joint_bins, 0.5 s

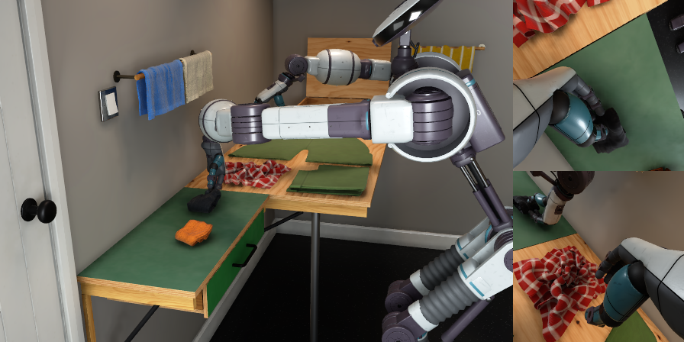R joints 101 84 -65 109 90 -59 0, 676 -466 981, -1 0 -100, 91 42 -1, 60, tips 21 17 153, 30 98 154, 6 98 154. L joints 116 -1 -99 58 81 -100 -25, 776 -63 837, -9 86 -51, -6 51 86, 18, tips 21 -39 153, 30 -78 155, 6 -77 155. Torso joints 377. Base. Camera 105 1658 1491, 27 -91 -31, -96 -28 -2

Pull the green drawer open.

128 128 128 128 128 128 127 129 128 128 128 128 128 128 128 128 128 130 156 153 174 136 148 141 39 128 128 128 128 128 128 128 128 128 128 128 128 128
